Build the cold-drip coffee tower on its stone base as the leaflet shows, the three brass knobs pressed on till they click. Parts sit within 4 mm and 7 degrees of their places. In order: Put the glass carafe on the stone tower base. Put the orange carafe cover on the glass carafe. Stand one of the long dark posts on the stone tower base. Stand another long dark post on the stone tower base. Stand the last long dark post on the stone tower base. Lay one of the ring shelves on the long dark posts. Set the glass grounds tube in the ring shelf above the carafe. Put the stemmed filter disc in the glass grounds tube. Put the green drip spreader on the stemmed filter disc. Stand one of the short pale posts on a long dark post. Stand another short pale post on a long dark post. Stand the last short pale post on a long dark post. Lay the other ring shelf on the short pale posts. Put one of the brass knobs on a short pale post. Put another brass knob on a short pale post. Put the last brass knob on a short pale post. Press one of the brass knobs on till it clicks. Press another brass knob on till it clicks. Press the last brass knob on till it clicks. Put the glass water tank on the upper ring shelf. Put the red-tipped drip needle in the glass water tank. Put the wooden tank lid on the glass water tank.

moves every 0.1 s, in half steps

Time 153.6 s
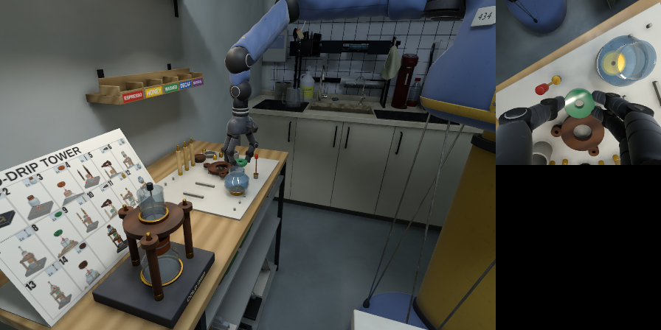C524 R493599487500600500421500438043t500466676i515532678m485532678e544459567

R500466496
R499438488e500470498
R490426459502500502500e485468479
R484436431e465472452
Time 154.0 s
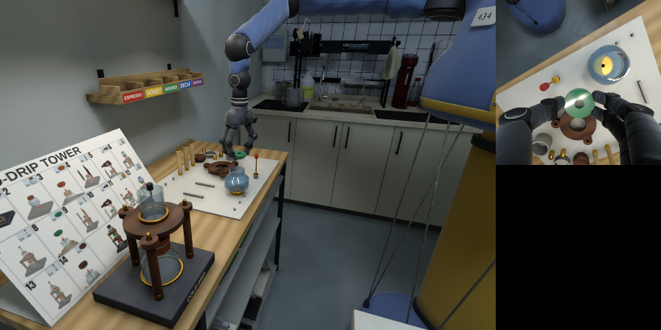C524 R491588482499600500421499438043t500466676i515532678m485532678e543454566

R475448408
R470454400502500502500
R472460400
R474458402502500504500e455480419
